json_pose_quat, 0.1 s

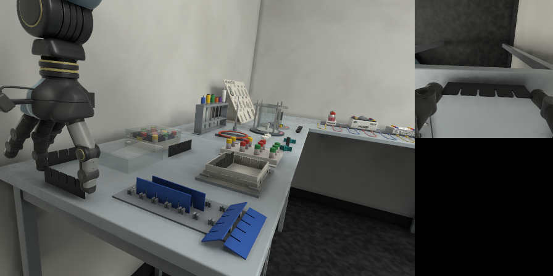R 775 349 44, 1 0 -100, 100 0 1, 120, tips 0 -68 179, 30 126 155, 0 75 179, -30 126 155. Camera 352 608 235, 41 -88 -23, -89 -44 9
{"arm": {"position": [0.775, 0.349, 0.044], "rotation": [0.004, 0.707, 0.707, 0.005], "gripper": 0.120, "thumb": [0.000, -0.068, 0.179], "index": [0.030, 0.126, 0.155], "middle": [0.000, 0.075, 0.179], "ring": [-0.030, 0.126, 0.155]}}

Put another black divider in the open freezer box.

{"arm": {"position": [0.774, 0.348, 0.056], "rotation": [0.005, 0.707, 0.707, 0.006], "gripper": 0.105, "thumb": [0.000, -0.055, 0.181], "index": [0.030, 0.127, 0.155], "middle": [0.000, 0.061, 0.182], "ring": [-0.030, 0.127, 0.155]}}
